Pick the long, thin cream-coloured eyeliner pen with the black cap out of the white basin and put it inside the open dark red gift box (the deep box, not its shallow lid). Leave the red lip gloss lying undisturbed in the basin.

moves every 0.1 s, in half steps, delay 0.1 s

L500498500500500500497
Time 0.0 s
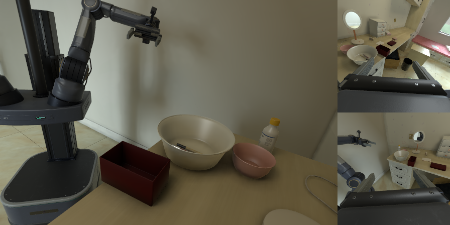C524 R345494383595532508507502400110e255474448 L474509446491530405401485505110e402477507

L501502496500496500500
L508506488501488499491
R497498500 L515510481503478497500
L520514473504470496492
R497500500 L525518468506466494500
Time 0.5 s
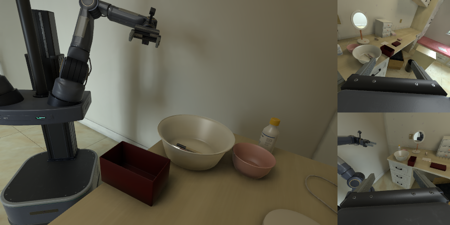C524 R346494383594532508507502400110e255474448 L477511442503531405401487493096e400476506

L527518468506464494494
L529518470504462496500
L528518471506462497494
L526518470507462496500
L527518468506462494493
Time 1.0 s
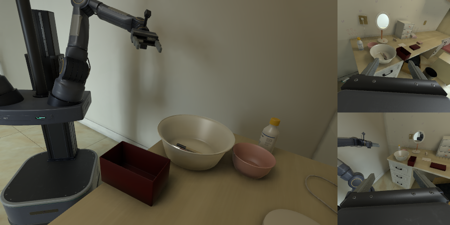C524 R345494383594532508507502400110e255474448 L484516434536535413409492459083e391475505

L528518471506462494500
L528518474506462494494
L526518472506462494500
L526518472506462494494
L529520470506462497500
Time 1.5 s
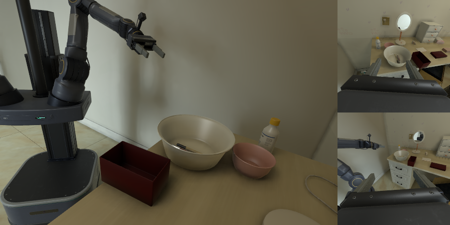C524 R345494383595532508507502400110e255474448 L491521425565536434429499430065e389474502

L532522464506462497493
L537528452508464500500
L544536437511470505496
L546548425512478514500
L545552418510490518500
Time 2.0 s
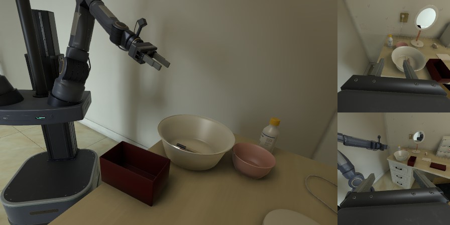C524 R345494383595532508507502400110e255474448 L502530411581542460454505411053e404471489

L542550418509502520500
L539544421508510524500
L539544421506516525500e565526437
L537548420505520527500e578538450
L535556431506518525500
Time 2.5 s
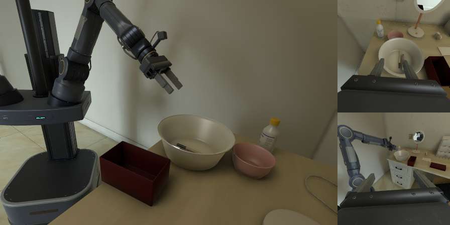C524 R345494383595532508507502400110e255474448 L513544388568562461448502414053e424475467

L532564437506512522500
L531572447506504517500
L527574462507496510500
L520566473506494506500
L514550483506492503500
